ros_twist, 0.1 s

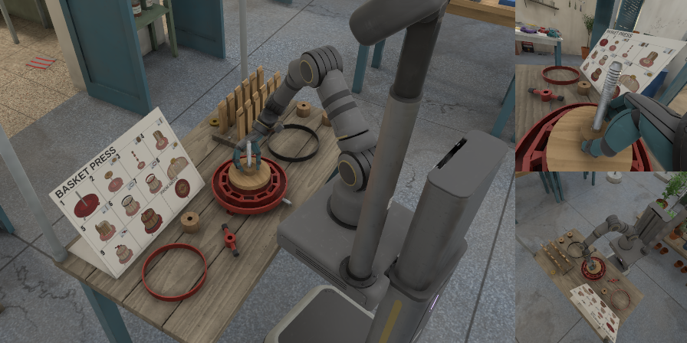R 428 33 104, -40 32 -86, 62 79 1, 36, tips 13 10 104, 18 58 105, 3 58 105. Base. Camera -308 763 1108, 49 -52 -70, -73 -69 0

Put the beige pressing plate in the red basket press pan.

twist: {linear: {x: 0.000, y: -0.004, z: -0.072}, angular: {x: 0.00, y: 0.00, z: 0.00}}
gripper: {position: 0.021}
thumb: {thumb_x: 0.000, thumb_y: 0.000, thumb_z: 0.000}
index: {index_x: 0.000, index_y: 0.000, index_z: 0.000}
middle: {middle_x: 0.000, middle_y: 0.000, middle_z: 0.000}
cmd_vel: {linear: {x: 0.000, y: 0.000}, angular: {z: 0.00}}
